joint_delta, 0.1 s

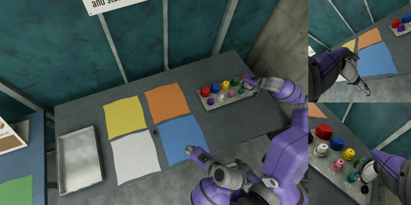R joints 146 61 -63 106 -112 103 -135, 589 -314 71, 5 -12 -99, 98 -20 7, 9, tips 15 32 124, 24 55 126, 6 57 126, -10 43 55. L joints 170 58 -61 111 99 -115 54, 451 236 176, 0 0 -100, -100 0 0, 96, tips 15 12 123, 21 -106 124, 4 -106 125, -13 -107 122. Torso joints 110. Base. Camera 440 429 989, 41 -23 -88, -61 -79 -8

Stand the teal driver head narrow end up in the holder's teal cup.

R495503496512490499505491t501509498i499496498m499491496r500500500 B500500500
